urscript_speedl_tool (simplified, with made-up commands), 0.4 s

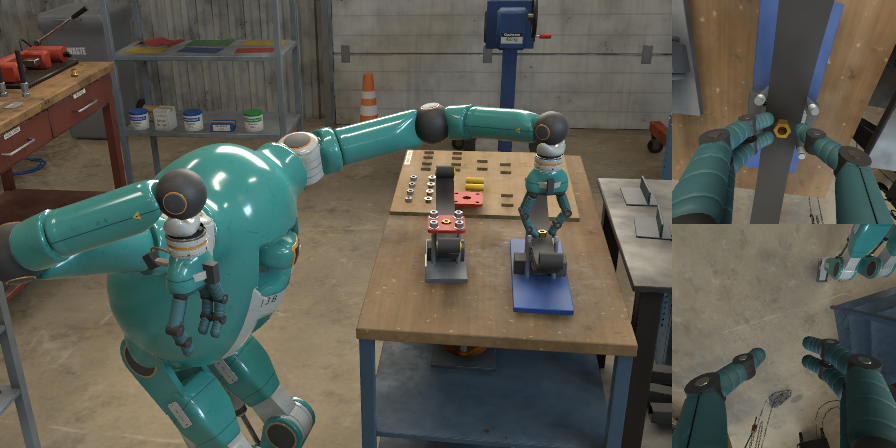R -234 653 1045, 0 100 0, 42 0 91, 40, tips 0 -29 145, 12 28 146, -12 28 146. L 436 766 1628, 0 100 0, 100 0 -4, 22, tips 0 20 146, 12 -19 147, -12 -19 147. Base. Camera 886, -1 41 91, 100 4 0

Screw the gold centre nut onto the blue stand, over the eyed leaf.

right: speedl(in_tool([0.000, 0.000, 0.000, 0.00, 0.00, 0.00]), a=5)
right: rq_move(173)
right: set_thumb([0.000, 0.000, 0.000])
right: set_index([0.000, 0.000, 0.000])
right: set_middle([0.000, 0.000, 0.000])
left: speedl(in_tool([0.005, -0.002, 0.000, 0.00, 0.00, -2.11]), a=5)
left: rq_move(210)
left: set_thumb([0.000, 0.000, 0.000])
left: set_index([0.000, 0.000, 0.000])
left: set_middle([0.000, 0.000, 0.000])
set_base([0.000, 0.000, 0.000])
